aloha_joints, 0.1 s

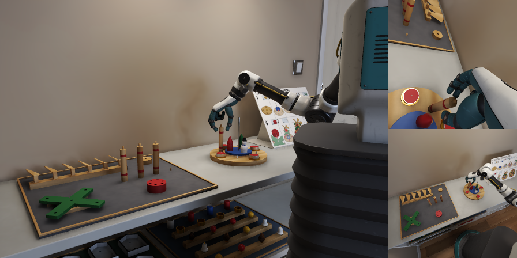R joints 20 42 98 51 -80 -13, 509 -412 947, -2 -2 -100, 94 34 -2, 32, tips 15 23 124, 24 71 125, 6 71 125, -10 40 65, -21 39 58. Torso joints 377. Base. Camera 68 797 1205, 42 -89 -20, -90 -43 0
[0.355, 0.729, 1.713, 0.898, -1.401, -0.227, 0.34, 0.015, 0.023, 0.124, 0.024, 0.071, 0.125, 0.006, 0.071, 0.125, -0.010, 0.040, 0.065, -0.021, 0.039, 0.058, 0.377, 0.000, 0.000, 0.000]

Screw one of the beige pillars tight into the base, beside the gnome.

[0.339, 0.731, 1.739, 0.896, -1.386, -0.351, 0.34, 0.015, 0.023, 0.124, 0.024, 0.071, 0.125, 0.006, 0.071, 0.125, -0.010, 0.040, 0.066, -0.021, 0.039, 0.060, 0.377, 0.000, 0.000, 0.000]
